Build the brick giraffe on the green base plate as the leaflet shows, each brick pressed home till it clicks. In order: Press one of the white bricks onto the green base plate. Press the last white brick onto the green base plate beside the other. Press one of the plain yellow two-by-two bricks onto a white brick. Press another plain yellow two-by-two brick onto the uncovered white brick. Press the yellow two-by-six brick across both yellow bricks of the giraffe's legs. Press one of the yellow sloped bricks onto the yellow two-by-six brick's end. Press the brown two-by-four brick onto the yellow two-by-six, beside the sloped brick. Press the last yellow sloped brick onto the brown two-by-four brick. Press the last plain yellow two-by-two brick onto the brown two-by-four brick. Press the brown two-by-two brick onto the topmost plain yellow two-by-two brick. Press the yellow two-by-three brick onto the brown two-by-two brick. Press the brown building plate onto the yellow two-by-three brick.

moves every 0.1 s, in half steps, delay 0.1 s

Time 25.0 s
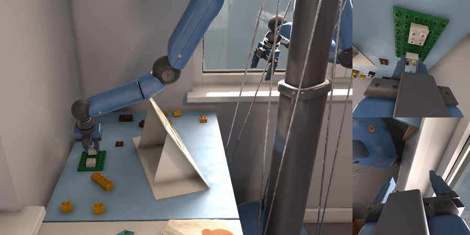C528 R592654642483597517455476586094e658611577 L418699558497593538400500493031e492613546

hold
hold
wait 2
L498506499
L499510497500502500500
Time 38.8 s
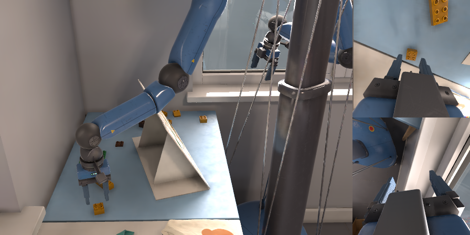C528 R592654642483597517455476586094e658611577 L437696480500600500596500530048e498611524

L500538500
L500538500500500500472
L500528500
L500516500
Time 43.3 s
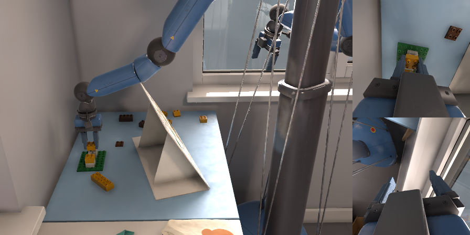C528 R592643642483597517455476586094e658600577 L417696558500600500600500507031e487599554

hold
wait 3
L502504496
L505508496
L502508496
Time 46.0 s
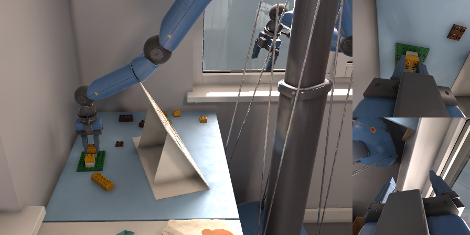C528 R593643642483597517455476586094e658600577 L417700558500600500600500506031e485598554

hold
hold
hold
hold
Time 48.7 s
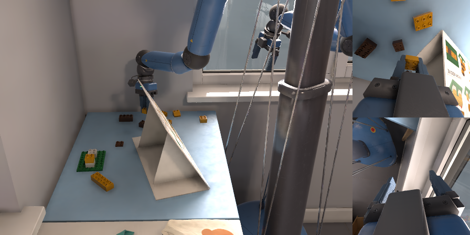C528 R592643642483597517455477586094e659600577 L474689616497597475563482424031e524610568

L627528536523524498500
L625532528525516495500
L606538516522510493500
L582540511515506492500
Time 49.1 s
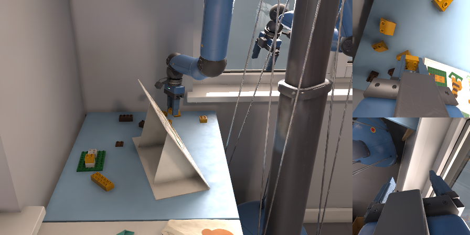C528 R592643642483597517455476586094e659600577 L501695623494599492548495413031e533612556

L558536505511502492500
L539530502508500493500
L520524501
L508516502
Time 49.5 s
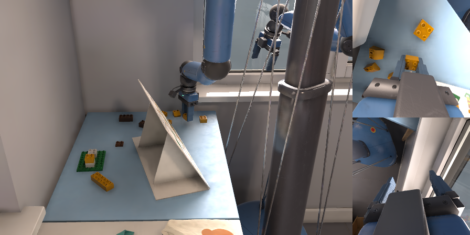C528 R592643642483597517455476586094e659600577 L513702624499600499546499411031e534612554

L502508501
hold
hold
hold
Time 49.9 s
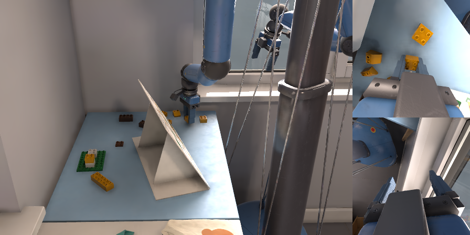C528 R592643642483597517455476586094e659600577 L513704624499600499547500412031e534612555

L500508500
L500514500
L500512500
L500508500
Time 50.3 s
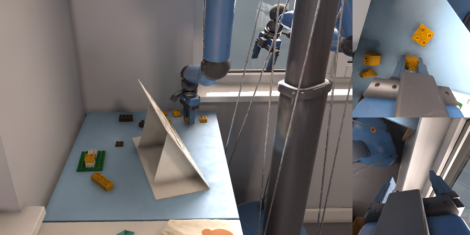C528 R592643642483597517455476586094e659600577 L513706624499600499547499412031e533612556

L500506500
L500504500500500500517
hold
hold
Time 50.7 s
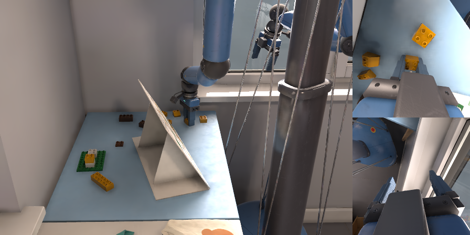C528 R592643642483597517455476586094e659600577 L513707624499600499547499412031e533612556

hold
hold
hold
hold
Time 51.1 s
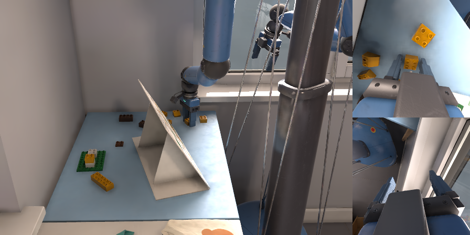C528 R592643642483597517455476586094e659600577 L513707624499600499547500412048e533612556

hold
L500482500
L500464500502498501500
L504460502504492500500
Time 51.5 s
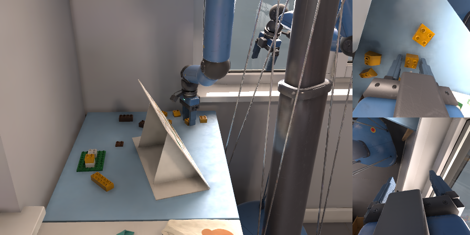C528 R592643642483597517455476586094e659600577 L513703624499600500547500412048e534612554

L507462504508484502500
L513462509515470501500
L520464513521456499500
L528472512521444498500
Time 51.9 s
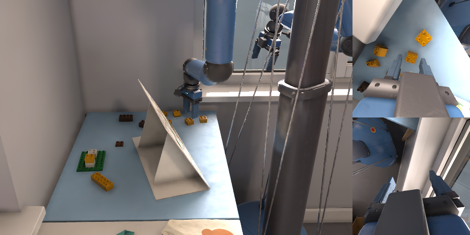C528 R592643642483597517455476586094e659600577 L516695626497599510566509425048e536612546

L530482511522436493500
L534488513522432489500
L534492513519430485500
L533496510514434482500
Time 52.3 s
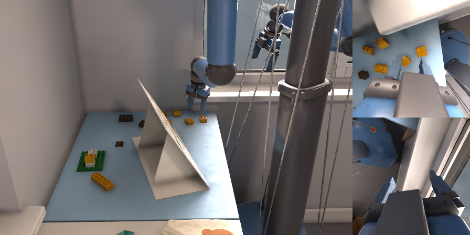C528 R592643642483597517455476586094e659600577 L523692629496597523594512469048e536612539

L528496507511444483500
L522496505507456486500
L516498504505468489500
L510500503504480493500
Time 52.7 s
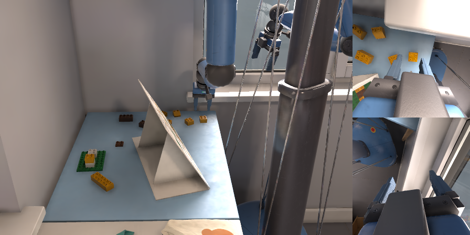C528 R592643642483597517455476586094e659600577 L528691630497596528600502504048e535611537

L506500501503490495500
hold
L500500500500498500500
hold
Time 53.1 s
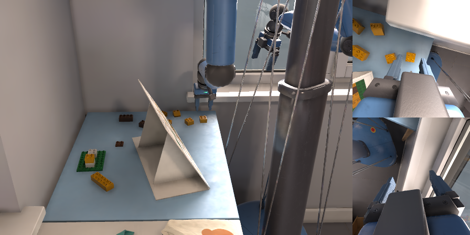C528 R592643642483597517455476586094e659600577 L529691630497596529600500509048e535611537

hold
R500500500
R500508500e500508500 L500506500e500508500
R500518500e500518500 L500518500e500520500
R500520500e500524500 L500522500e500524500
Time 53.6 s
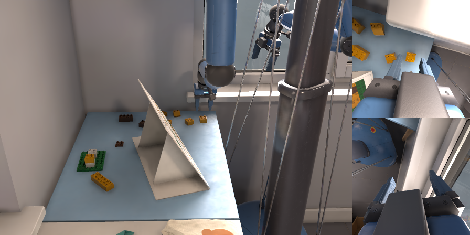C528 R592644642483597517455476586094e659602577 L529692630497596529600500509048e535613537

R500512500e500514500 L499512502e500514500
hold
hold
hold
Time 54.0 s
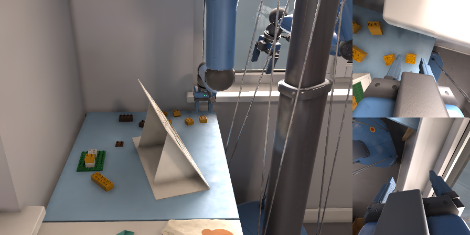C528 R592646642483597517455476586094e659604577 L529695630497596529600500509048e535615537

hold
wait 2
L501516498
L502532496
L501540498
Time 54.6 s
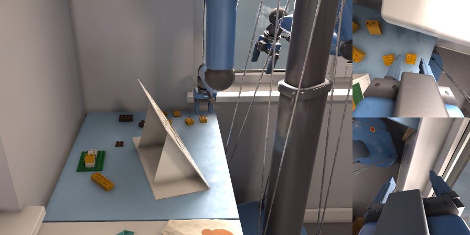C528 R592647642483597517455476586094e659604577 L529698630497596529600500509048e535615538

L500540500499500497472
L501530498
L500516500500500500500
L500508500
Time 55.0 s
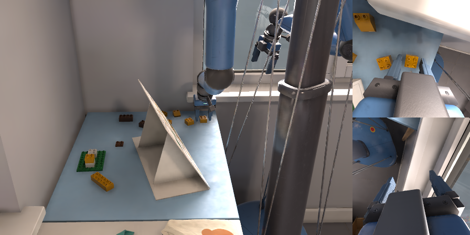C528 R592647642483597517455476586094e659604577 L529705630498596529600499509046e535615541

hold
hold
L500500500500500500490
L500500500500500500490
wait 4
L500490500
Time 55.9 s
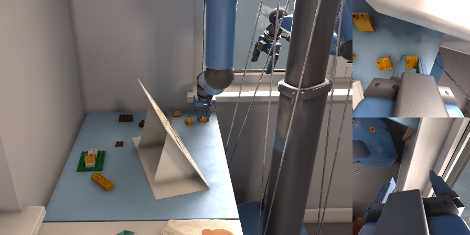C528 R592646642483597517455476586094e659604577 L529705630498596529600500509031e535615541

L498478499
L493474501499502502500
L484472501495506504500
L466468496489510508500
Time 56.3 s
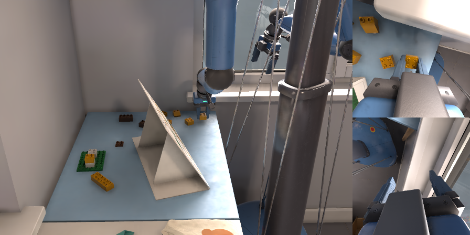C528 R592646642483597517455476586094e659604577 L528700630497596527600501507031e536615539

L447466493485514512500
L429472488478520516500
L414476483469526516500
L400480476461530514500
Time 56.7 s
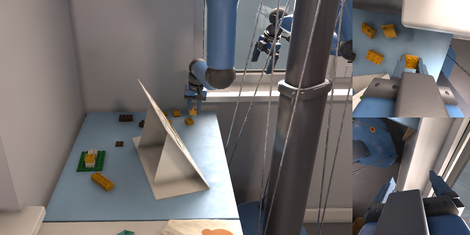C528 R592646642483597517455476586094e659604577 L513693627490599513599511490031e536616545

L391484471457532509500
L388486465452530502500
L389484463451528495500
L390482459455524486500
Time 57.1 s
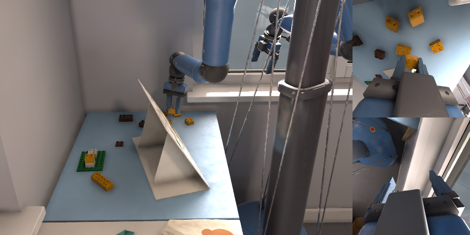C528 R592646642483597517455476586094e659604577 L489690620489598481594504465031e530616561

L394482457462518478500
L399482451473510473500
L404482446484502469500
L409486440496496473500
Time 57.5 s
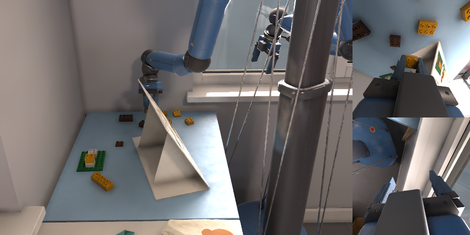C528 R592647642483597517455476586094e659604577 L466686609506592462588477459031e514611574

L415490434506490476500
L419496427515482483500
L421498426521478490500
L424502425526474498500
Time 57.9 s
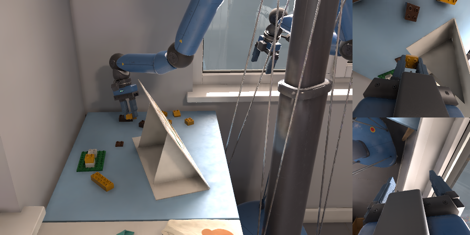C528 R592647642483597517455476586094e659604577 L448685594523594474589469467031e501608571

L427506424529472504500
L428510422533470510500
L428510422535468516500
L431510424533466519500
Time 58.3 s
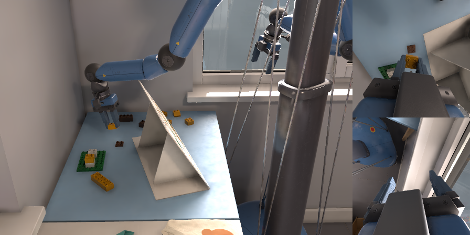C528 R592647642483597517455476586094e659604577 L432687577520598503596481482031e495607560

L436510427528468519500
L447512437523474516500
L458514447519478516500
L469520459513482514500
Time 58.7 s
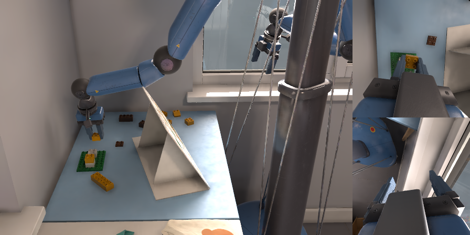C528 R592646642483597517455476586094e659604577 L421689564506597523600494499031e492606552

L480524474507488508500
L489520486503494504500
L496516491501496503500
L500514496
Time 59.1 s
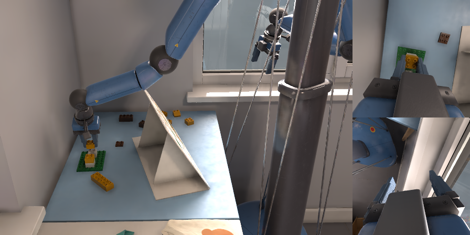C528 R592646642483597517455476586094e659604577 L416695558498596529600499507031e489604548

L500508500
L500502500
hold
hold
hold
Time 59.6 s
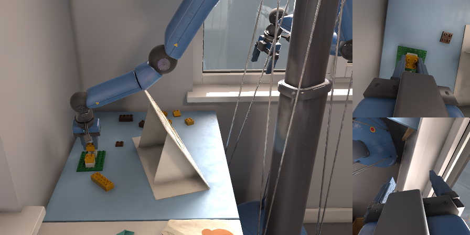C528 R592646642483597517455476586094e659604577 L417696558498596529600500507031e489604548

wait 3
L502504501
L504508500502502501500
L503508499
L500506500
L500506500
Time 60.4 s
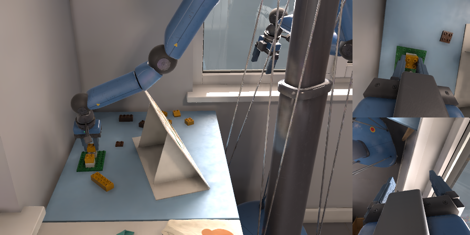C528 R592647642483597517455476586094e659604577 L417697558498596529600500506031e489604547

L500506500
L500510500
L502514501
L502516501
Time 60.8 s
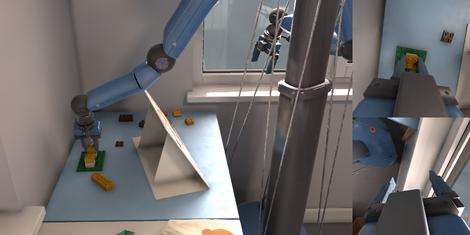C528 R593646642482597517455476586094e659604577 L417698558498595530600500506031e487602547

L502518501
hold
hold
hold
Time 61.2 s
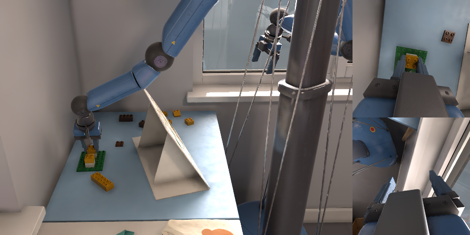C528 R593647642482597517455476586094e659604577 L417699558498595530600500506031e486602547

L502508501500500500510
L502502501500500500507
L502500501
hold
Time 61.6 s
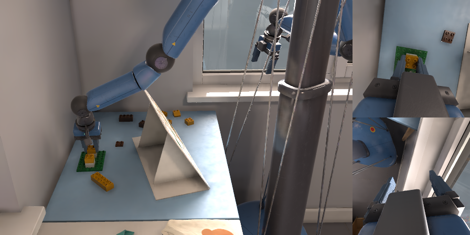C528 R592647642483597517455476586094e659604577 L417699558498596530600500506037e487603547

hold
hold
hold
hold
